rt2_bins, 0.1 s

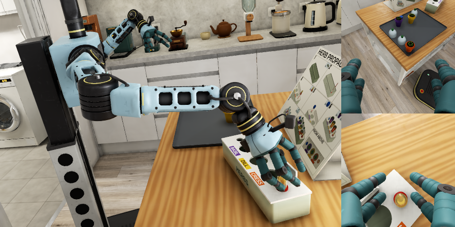R 489 -685 964, 40 -43 -81, -73 -68 0, 36, tips 19 -26 131, 19 26 131, -19 29 131, -19 -29 131. L 406 320 1139, 36 -65 -66, -86 -51 3, 112, tips 19 66 131, 19 -66 131, -19 -66 131, -19 66 131. Camera 160 -1163 1385, 15 91 -39, 96 -22 -15

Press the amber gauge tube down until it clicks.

0 128 128 128 128 128 128 173 128 128 128 128 128 128 128 128 128 128 128 128 128 128 128 128 128 128 0 128 128 128 128 128 128 128 128 128 128 128 128
